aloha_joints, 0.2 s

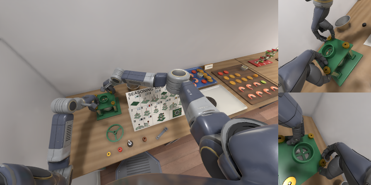R joints 1 77 -92 60 67 -46 21, 577 126 140, 0 0 -100, 71 71 0, 33, tips 15 23 124, 24 71 125, 6 71 125, -10 40 66, -21 39 60. L joints 65 23 -64 113 25 -84 -1, 462 226 140, 0 0 -100, -98 21 0, 34, tips 15 -22 125, 24 -70 125, 6 -71 126, -10 -40 66, -21 -39 59. Torso joints 696. Base. Camera 108 -11 690, 61 -10 -79, -17 -99 0
[1.132, 0.404, -1.122, 1.975, 0.439, -1.470, -0.022, 0.35, 0.015, -0.022, 0.125, 0.024, -0.070, 0.125, 0.006, -0.071, 0.126, -0.010, -0.040, 0.066, -0.021, -0.039, 0.059, 0.009, 1.342, -1.609, 1.040, 1.167, -0.804, 0.368, 0.34, 0.015, 0.023, 0.124, 0.024, 0.071, 0.125, 0.006, 0.071, 0.125, -0.010, 0.040, 0.066, -0.021, 0.039, 0.060, 0.696, 0.000, 0.000, 0.000]

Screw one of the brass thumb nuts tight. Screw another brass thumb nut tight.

[1.134, 0.402, -1.123, 1.974, 0.438, -1.468, -0.024, 0.23, 0.015, -0.029, 0.125, 0.024, -0.065, 0.125, 0.006, -0.065, 0.126, -0.010, -0.040, 0.065, -0.022, -0.039, 0.060, 0.009, 1.343, -1.609, 1.040, 1.167, -0.805, 0.368, 0.26, 0.015, 0.027, 0.124, 0.024, 0.067, 0.125, 0.006, 0.066, 0.125, -0.010, 0.040, 0.066, -0.021, 0.039, 0.060, 0.696, 0.000, 0.000, 0.000]
